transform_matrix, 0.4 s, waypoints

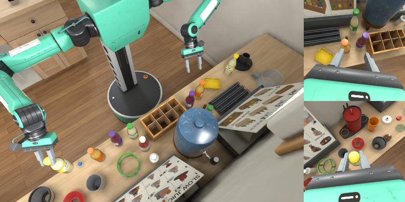R 539 -660 350, 53 -34 -78, -53 -85 0, 30. L 529 170 258, 57 -22 -79, -37 -93 0, 60. Camera 910 -379 1055, -41 26 -88, 61 79 -5
right matrix: 0.663 -0.530 0.529 0.539 -0.410 -0.848 -0.335 -0.660 0.626 0.005 -0.779 0.350; gripper: 0.030
left matrix: 0.732 -0.367 0.574 0.529 -0.292 -0.930 -0.223 0.170 0.616 -0.004 -0.788 0.258; gripper: 0.060

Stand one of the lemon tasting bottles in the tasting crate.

right matrix: 0.726 -0.364 0.584 0.562 -0.283 -0.931 -0.228 -0.522 0.627 0.000 -0.779 0.405; gripper: 0.000
left matrix: 0.732 -0.366 0.575 0.529 -0.291 -0.931 -0.223 0.170 0.617 -0.004 -0.787 0.258
